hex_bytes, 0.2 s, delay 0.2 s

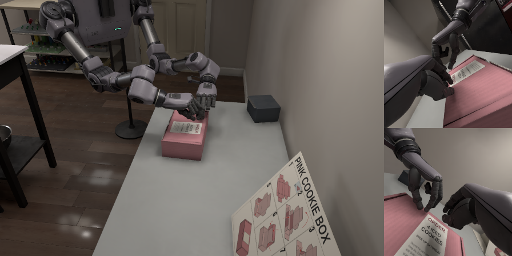R 23 581 939, 54 84 0, 84 -53 3, 3, tips 15 39 123, 21 56 125, 5 57 125, -11 40 65, -27 38 59. L 45 611 996, -6 86 -51, 11 51 85, 6, tips 15 -37 124, 21 -58 125, 5 -57 125, -11 -40 66, -27 -38 60. Base. Camera 1506, 1 56 83, 100 -2 0

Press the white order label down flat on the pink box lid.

804808808800800800EDE800800800800800800800800800800800800800800800800800800800800800EDF800800800800800800800800800800800800800800800800800800
